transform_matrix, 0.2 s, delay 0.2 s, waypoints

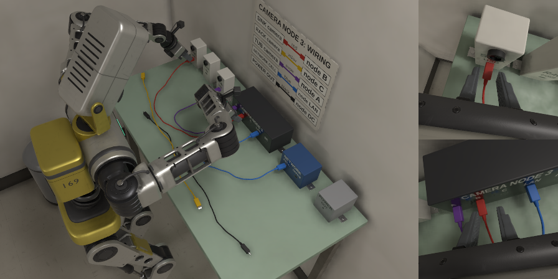R 553 73 73, 61 0 -79, 0 -100 0, 30. L 538 474 68, 59 7 -81, 11 -99 0, 30. Base. Camera -14 -808 1222, 29 56 -78, 89 -45 1
right matrix: 0.794 0.001 0.608 0.553 -0.001 -1.000 0.003 0.073 0.608 -0.003 -0.794 0.073; gripper: 0.030
left matrix: 0.803 0.111 0.585 0.538 0.089 -0.994 0.066 0.474 0.589 -0.002 -0.808 0.068; gripper: 0.030
base: 0.000 0.000 0.000

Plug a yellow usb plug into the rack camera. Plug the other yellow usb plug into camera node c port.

right matrix: 0.790 -0.148 0.595 0.530 -0.120 -0.989 -0.087 0.051 0.602 -0.003 -0.799 0.081
left matrix: 0.791 0.206 0.576 0.526 0.165 -0.979 0.123 0.475 0.589 -0.002 -0.808 0.076
base: 0.000 0.000 -0.001
